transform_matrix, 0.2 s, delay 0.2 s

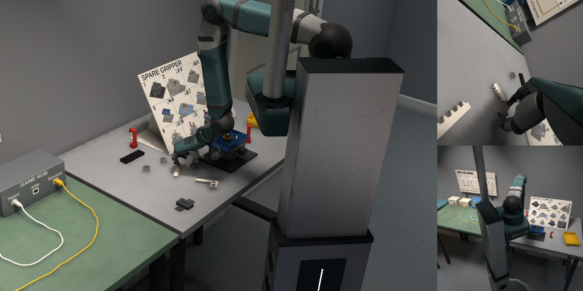R 323 343 25, 35 -6 -94, 22 98 2, 17, tips 15 25 125, 15 72 126, 6 43 74. Base. Camera -1306 516 1017, 86 -15 -49, -14 -99 6
matrix: -0.913 0.217 0.346 0.323 0.210 0.976 -0.058 0.343 -0.350 0.020 -0.936 0.025; gripper: 0.017; thumb: 0.015 0.025 0.125; index: 0.015 0.072 0.126; middle: 0.006 0.043 0.074
base: 0.000 0.000 0.000

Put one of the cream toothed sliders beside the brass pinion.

matrix: -0.915 0.282 0.288 0.328 0.273 0.959 -0.070 0.346 -0.296 0.015 -0.955 0.024; gripper: 0.015; thumb: 0.015 0.025 0.124; index: 0.016 0.067 0.126; middle: 0.006 0.044 0.074
